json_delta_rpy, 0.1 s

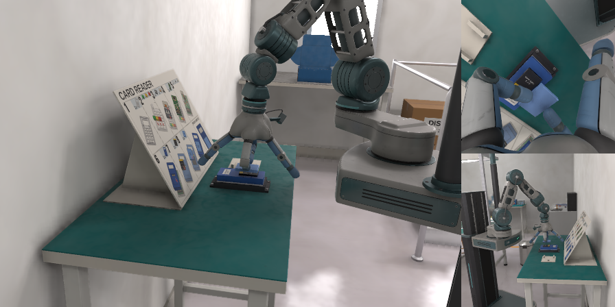R 389 169 52, 5 2 -100, -38 92 0, 31, tips 0 -24 128, 122 0 140, 0 25 128, -119 0 142. Base. Camera -95 1029 429, 50 -81 -32, -84 -54 3

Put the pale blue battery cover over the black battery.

{"arm": {"position": {"x": 2.3, "y": -5.3, "z": -4.0}, "grip": 0.18}}
